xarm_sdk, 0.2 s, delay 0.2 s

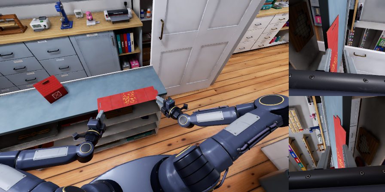R 463 -238 35, 92 30 -25, -25 -3 -97, 24. L 457 108 35, 92 -33 -23, 21 -7 97, 24. Base. Camera 45 -22 644, 60 -18 -78, -29 -96 0
right.set_servo_cartesian([462.5, -238.4, 34.6, -104.5, 2.9, -72.5])
right.set_gripper_position(188)
left.set_servo_cartesian([457.0, 107.6, 34.5, 103.0, 0.4, 70.6])
left.set_gripper_position(187)
base.move(0.0, 0.0, 0.0)

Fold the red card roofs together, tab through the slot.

right.set_servo_cartesian([468.3, -236.3, 10.7, -94.3, 0.4, -84.4])
left.set_servo_cartesian([463.1, 104.4, 11.0, 93.6, -0.3, 84.2])
base.move(0.1, 0.2, 0.0)
